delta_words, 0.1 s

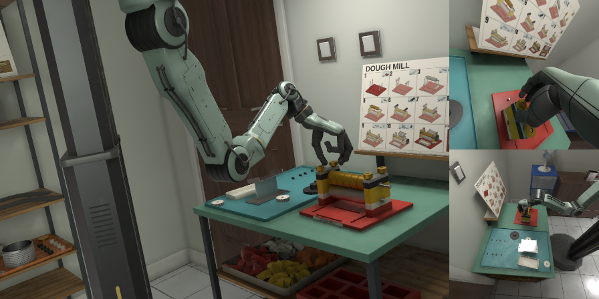R 285 391 1515, 0 100 0, 98 0 -19, 31, tips 19 31 148, 31 81 150, 8 82 149, -13 48 80. Base. Camera 1300, -3 20 98, 99 16 0

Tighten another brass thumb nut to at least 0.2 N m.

R right 2 up 17 near 3 ccw 1t500500500i500499500m500500500r500500500 B500500500
